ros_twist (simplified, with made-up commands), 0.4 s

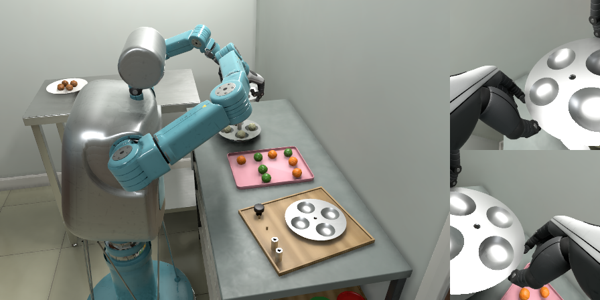R 505 194 199, -2 12 -99, 96 27 1, 21, tips 15 21 125, 15 72 125, 6 43 74. L 461 366 198, 5 -12 -99, -97 -23 -2, 22, tips 14 -22 124, 14 -74 125, 6 -44 72. Base. Camera 211 -1045 793, 13 83 -54, 99 -16 -2

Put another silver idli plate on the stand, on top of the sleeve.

right_twist: {linear: {x: -0.003, y: 0.015, z: -0.001}, angular: {x: 0.01, y: 0.01, z: 0.02}}
right_gripper: {position: 0.019}
right_thumb: {thumb_x: 0.003, thumb_y: 0.000, thumb_z: -0.002}
right_index: {index_x: -0.004, index_y: 0.001, index_z: -0.003}
right_middle: {middle_x: 0.000, middle_y: 0.000, middle_z: 0.000}
left_twist: {linear: {x: -0.004, y: 0.014, z: -0.001}, angular: {x: 0.00, y: 0.00, z: 0.02}}
left_gripper: {position: 0.020}
left_thumb: {thumb_x: 0.000, thumb_y: 0.000, thumb_z: 0.000}
left_index: {index_x: 0.000, index_y: 0.000, index_z: 0.000}
left_middle: {middle_x: 0.000, middle_y: 0.000, middle_z: 0.000}
cmd_vel: {linear: {x: 0.000, y: 0.000}, angular: {z: 0.000}}
